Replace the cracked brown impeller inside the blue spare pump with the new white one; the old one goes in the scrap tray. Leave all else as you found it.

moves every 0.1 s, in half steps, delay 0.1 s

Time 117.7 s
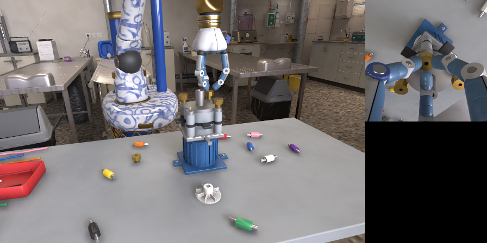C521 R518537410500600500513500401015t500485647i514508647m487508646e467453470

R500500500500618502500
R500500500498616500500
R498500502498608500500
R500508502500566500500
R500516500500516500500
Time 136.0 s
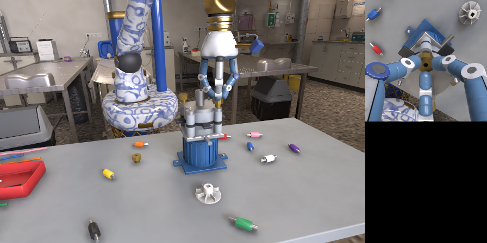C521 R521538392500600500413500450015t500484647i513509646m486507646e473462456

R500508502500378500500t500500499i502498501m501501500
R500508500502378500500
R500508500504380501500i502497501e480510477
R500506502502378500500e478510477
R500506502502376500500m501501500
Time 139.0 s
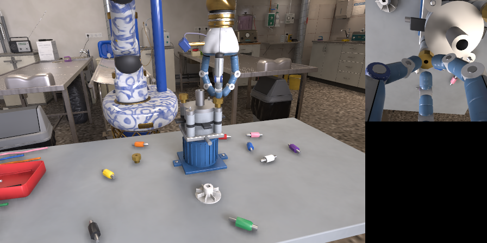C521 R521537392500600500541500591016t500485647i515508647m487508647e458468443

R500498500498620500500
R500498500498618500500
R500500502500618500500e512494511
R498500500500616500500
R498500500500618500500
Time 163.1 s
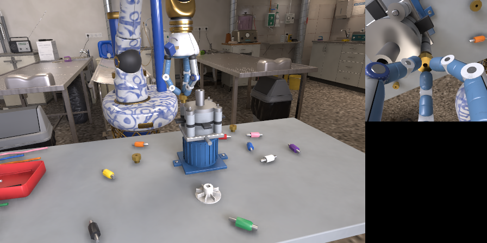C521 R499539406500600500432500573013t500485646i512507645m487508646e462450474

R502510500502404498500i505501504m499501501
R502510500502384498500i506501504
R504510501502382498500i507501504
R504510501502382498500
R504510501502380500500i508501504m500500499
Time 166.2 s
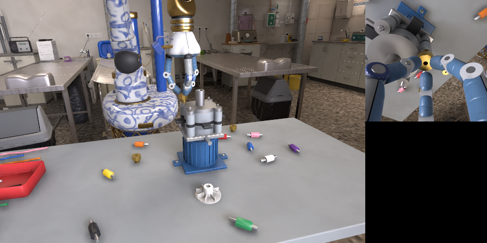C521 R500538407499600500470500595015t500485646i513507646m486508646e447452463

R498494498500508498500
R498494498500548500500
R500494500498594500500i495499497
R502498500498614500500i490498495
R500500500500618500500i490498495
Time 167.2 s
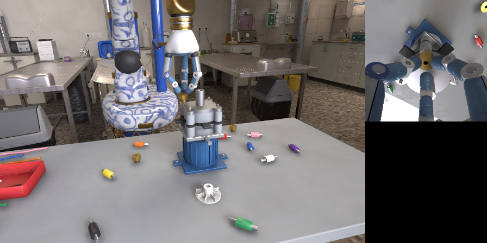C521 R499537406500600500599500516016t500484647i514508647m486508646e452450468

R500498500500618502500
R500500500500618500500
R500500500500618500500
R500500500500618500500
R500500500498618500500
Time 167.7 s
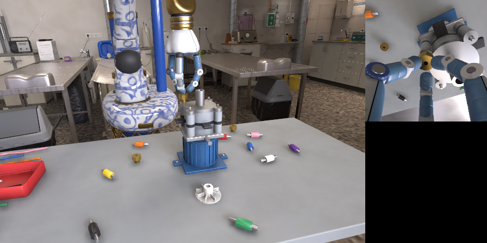C521 R500537406500600500566500425016t500484647i513508647m486508646e455450470

R498500502498618500500
R498500500500618500500
R500500500500618500500
R502500500500616500500
R500498500500618500500
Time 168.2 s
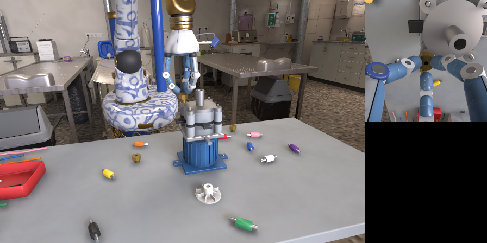C521 R500537406500600500451500413016t500484647i513508647m486508646e458450472

R500498500500618502500
R500500500500618502500
R500502500498610500500
R498510500498570500500
R498516502500514500500
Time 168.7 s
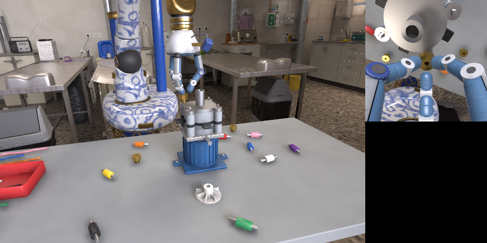C521 R499538406500600500400500491016t500484647i513508647m486508646e460450473

R500514500500452500500
R502508502500404500500
R502508502502384500500m501500501e486502489
R502508502502380500500i502498501
R500508502502380500500
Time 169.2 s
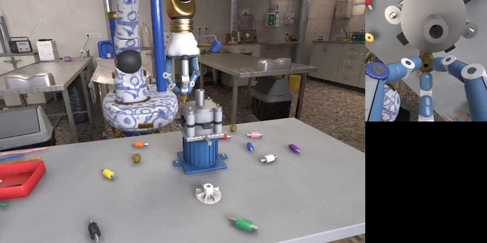C521 R499539406500600499436500423015t500485646i512509646m486508647e458450471

R500508502502378500500
R502508500502378500500i502497501
R502508502502380500500
R502508502502380500500i503497501
R500508502504380501500
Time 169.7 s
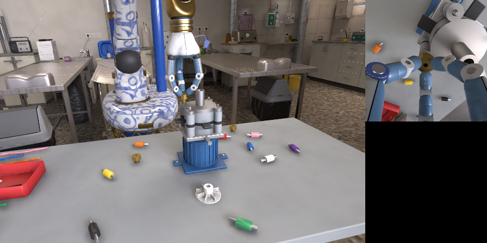C521 R500538406500600499542499409015t500484647i512509646m486507647e455450470

R500508502504380501500
R500508502502378500500
R500508502500378500500i504497501
R500508502502380500500
R500508502502378502500i504497501m501501500
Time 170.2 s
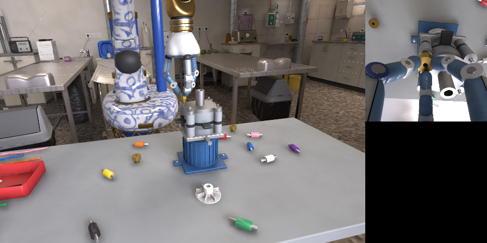C521 R500538406501600500600499499015t500484647i513508646m487507647e452450468

R500508502502380502500
R498508502502378500500t500501500
R498508500502380500500
R498508500500380500500e479506483
R498508500500380500500m500502500
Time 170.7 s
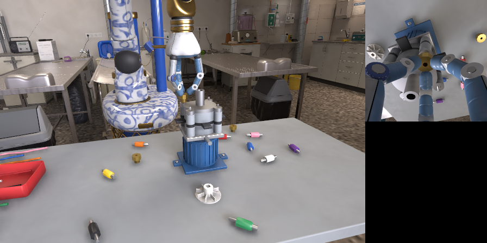C521 R500538406500600500553500585015t500484647i514507646m487507646e450451466

R498508500500380500500t500502500i503498502m500502501
R500508500502386500500
R500508498502428500500i503498502m499501501
R500508498500474498500m499499500
Ri503498501
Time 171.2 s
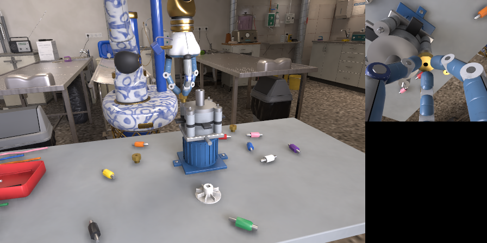C521 R499538406500600500470500595015t500485647i514507647m487509647e445452462

R500508498500498500500
Ri503499501
hold
R500506498
R500498500m500499499
R500490500500506498500t500500499
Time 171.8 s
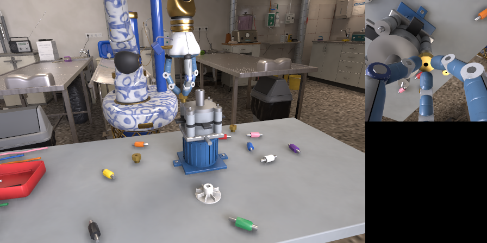C521 R499538406500600500470500595015t500485647i515507647m486508647e445452462

R500490500500548500500
R500494500500594500500i498501499
R500498500500614500500t500499500
R500500500500618500500
R500500500500616500500
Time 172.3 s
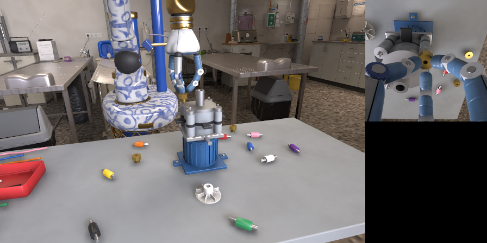C521 R499537406500600500539500592015t500485646i514507647m487507646e448451465

R500500500500618502500
R498500500500618502500
R500500498498618500500
R500500500498616500500
R498500500500616500500
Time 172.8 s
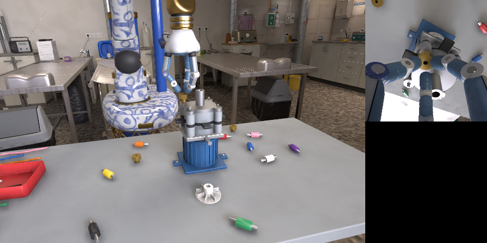C521 R500537406500600500600500494015t500484646i514507647m487507646e452450468

R500500500500618500500
R500500500500618500500
R500500500500618500500
R500500500500618500500
R500500500500618500500
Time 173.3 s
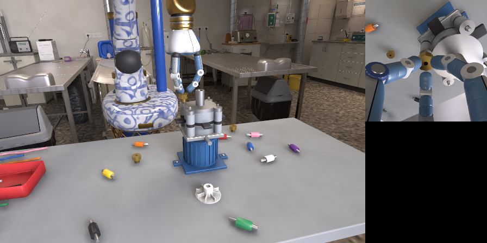C521 R500537406500600500538500407015t500484646i514507647m487507646e455450470

R500498500500620500500
R498498500500618500500
R500500500500616500500
R500500502500618502500
R500500500500618502500
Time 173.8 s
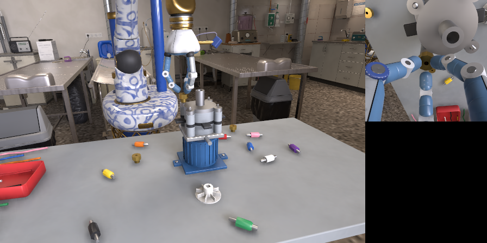C521 R499537406500600501432500426015t500484646i514507647m487507646e458450472

R500500500498618500500
R500502500498610500500
R500508502500570502500
R500516500500516500500
R500512500500452500500
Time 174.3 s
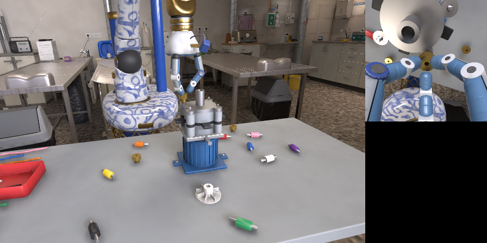C521 R499538406500600500400500491015t500484646i513507646m486507646e460450472

R500508502500404500500m500501501
R500508500500384500500t500503499i497498499m503499499
R500506500502380500500t500507497i492495496m509496496
R502506500502378500500t500511495i487492493m514494493
R502506500502378500500t500508496
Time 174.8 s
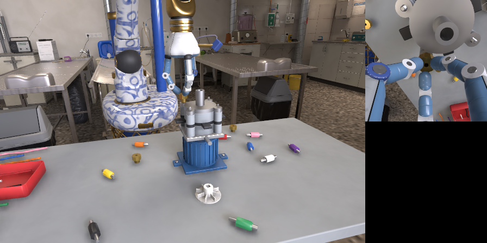C521 R499538406500600499455499410012t500488645i513508646m486506646e457450471

R502506500502380500500m513495494
R502506500502380498500t500506497i489493494m512495494e484502487
R500506502502378498500
R500506502502380500500t500505498i490494495m511496495
R502506502502378500500
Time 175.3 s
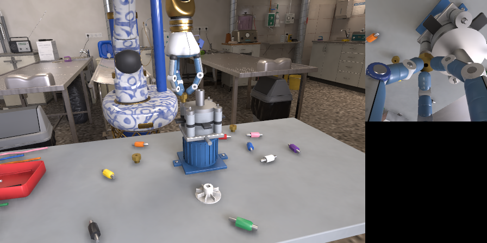C521 R499538406500600499561499421012t500488645i513508646m486506646e454450469

R502506502502380500500i491494495
R500506502502378500500t500504498m510497496
R500506502502378500500i493495496m509498496
R500506502502380500500t500503498
R500506500502380500500i494496497
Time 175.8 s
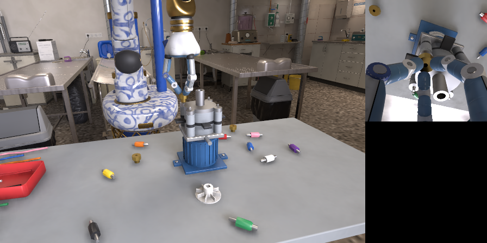C521 R500538406500600500598500522012t500487645i512508646m486505646e451451467

R500506500502380500500i493495496
R500506500502380500500t500506497i490494495m511497495
R500506500500378500500t500508496i488493493m513495493
R500506500500380500500t500509496i486492493m515495493
R500506500502380500500i486492492e475508481
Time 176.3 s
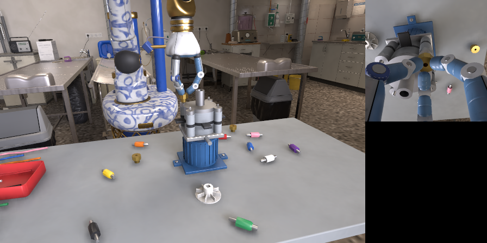C521 R499538406500600500522500597012t500487645i513507646m486505645e448452464

R500506498502388500500
R500506498500428498500
R500506500500472498500t500508496i488493493m513495493
Rt500507497i489494494m512496494
Rt500506497m511496494
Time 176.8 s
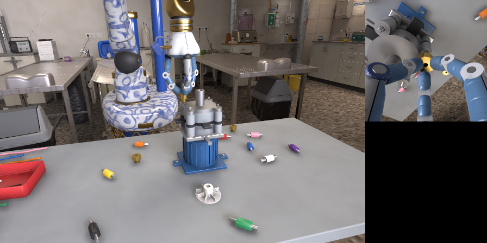C521 R499538406500600500470500595012t500487645i513507646m486505646e444453462

Ri490494495m511497495
R502496500t500503498i493496496m508498496
R502488498500508500500t500499500i499499499m502501499
R500488500500548500500t500495502i502502501m498503501
R500494500500594500500t500496502i501501501m498502502
R500498500500614500500t500501500i497499499m502499500
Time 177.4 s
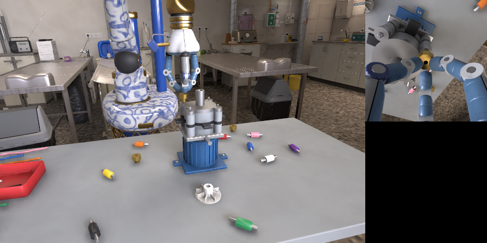C521 R500537406500600500506500600015t500484646i513508646m486507646e446452464

R500498500500618502500t500501500i500500501m500500501
R500500500500620502500
R500500500500620500500i502501501
R498500500498618500500m499501500
R500500500500616500500
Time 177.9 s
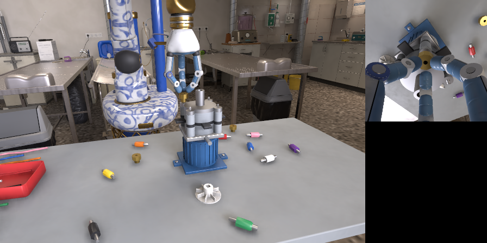C521 R499537406500600500593500537014t500485646i513508647m487507647e450450467

R500500500500616500500
R500500500500618502500
R500498500500618500500
R500498500500618500500
R500500500500618500500
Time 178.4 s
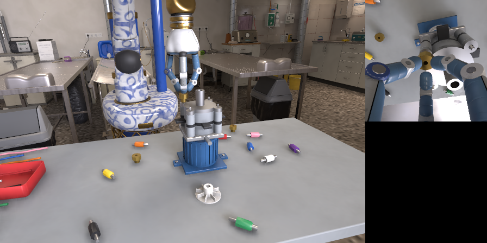C521 R499536406500600500581500442015t500485646i513508647m486508646e453450469

R500500500500620500500
R500500500500616502500
R500500500500618502500
R500500500498620500500
R498500500498618500500
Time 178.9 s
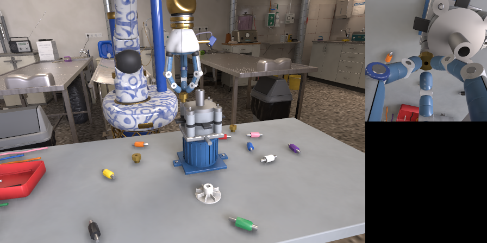C521 R500537406500600500483500402015t500485646i513508647m486508646e456450470

R498500502500618500500
R500500500500620500500
R500498500500620502500
R500500500500610502500
R500510500498568500500
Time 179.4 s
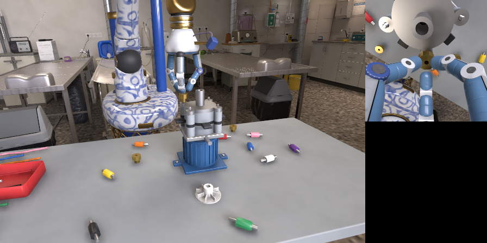C521 R500537406500600501402500482015t500485646i513508647m486508646e459450472

R500518500498516500500
R500512500500454500500
R500508500500404500500
R500506500500384500500
R500506502502378500500i502499501
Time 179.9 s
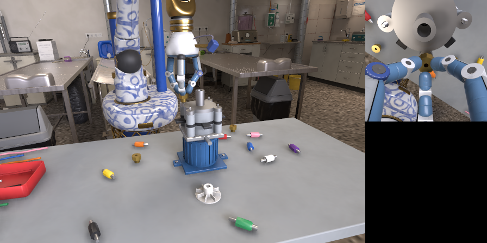C521 R499538406500600499420500440014t500485646i512508646m486507646e458450472

R500506500502378500500
R500506500502378500500t500499501m501502501e484504487
R502506500502378500500i502499502
R500506500502378500500i503498502m502502501
R502508500502378500500
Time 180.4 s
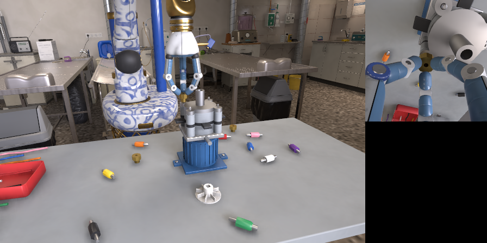C521 R499538406500600499520499402015t500485647i512508646m486507647e455450470

R502508500502378500500
R502508502502380500500m502503500
R500508502502378500500i504499501
R500508502502378500500
R500508500502380500500t500500499
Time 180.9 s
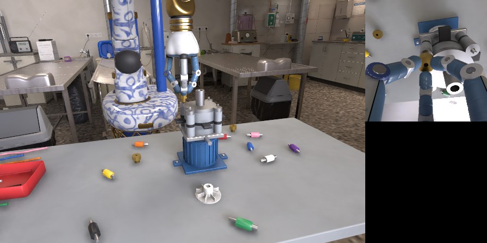C521 R499538406500600499594500466015t500484647i513508646m486507647e453450468

R502508502502380500500i504499502
R502508502502378500500m501503500
R500508502502378500500
R500508502500380500500
R500506500500378500500
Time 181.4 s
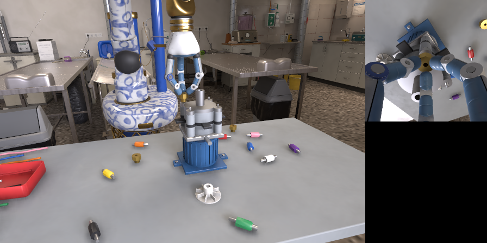C521 R500538406501600500563500578015t500484646i513507646m487508646e449451465

R500506500500380500500i504501502e480508479
R500508500500378500500
R498506498500386500500i505501502m499499500
R500506498500430500500t500500501m499498500
hold
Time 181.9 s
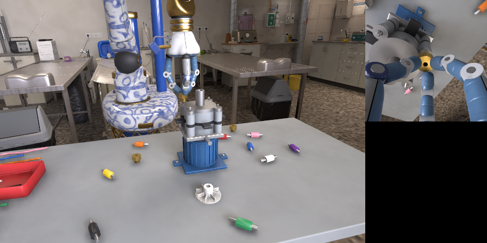C521 R499538407500600500472500596015t500485646i513508646m487509646e444453461

R500506498500494500500t500500501i505500503
Rm499499500
hold
Ri506500502
R500498498
R500490498500506498500
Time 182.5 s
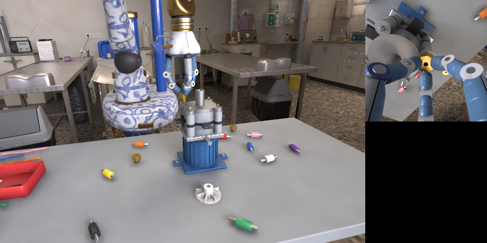C521 R500538406499600500470500595016t500485647i516508648m486508647e444453461

R500490500500546498500t500499500i501500500
R498494502500588500500i497500499
R500498500500606502500i496500499
R500500500500608502500
R500500500500608500500i498500499
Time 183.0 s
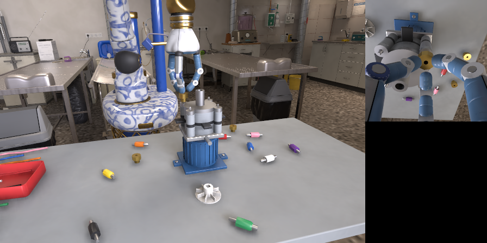C521 R500536406500600500534500594016t500484647i515508647m486508647e446452464

R500500500498610500500
R500500500498610500500
R500500500500608500500
R500500500500610500500
R500498500500610500500
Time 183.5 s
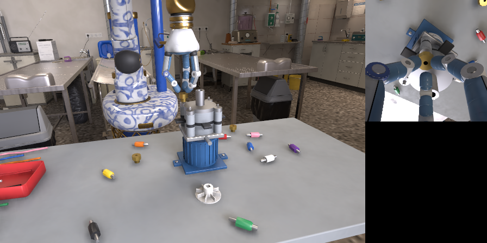C521 R499536406500600500600500508016t500484647i513508647m486508647e451450468

R500498500500610500500
R500500500500608500500
R500500500500608500500
R500500500500608500500
R500500500500608500500
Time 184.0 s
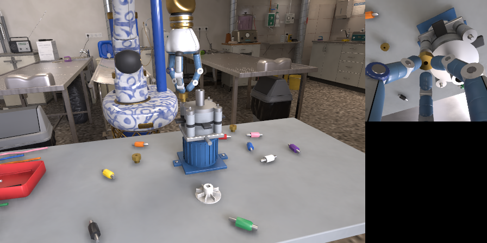C521 R500536406500600500565500424016t500484647i513508647m486508647e453450469

R500500500500608502500
R500500500500610502500
R500500500500608500500
R500500500498608500500
R498500500498610500500
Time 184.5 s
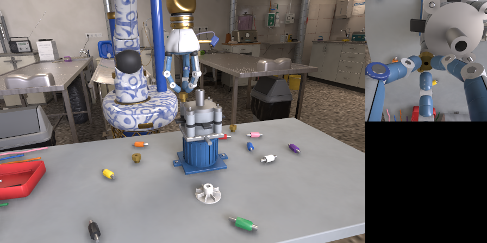C521 R500536406500600501469500405016t500484647i513508647m486508647e456450470

R500500502500612500500
R500500502500602500500
R500508500500562500500
R500518500500514500500
R498514500500458500500
